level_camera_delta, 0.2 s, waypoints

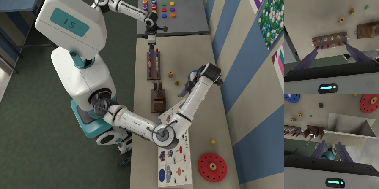R 124 896 457, -34 94 2, -5 1 -100, 54. L -15 1039 924, 0 100 0, -5 0 -100, 128. Base. Camera 1226, -7 87 49, 100 8 0

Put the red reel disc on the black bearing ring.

R530504455500500495499 L500500500 B500500500
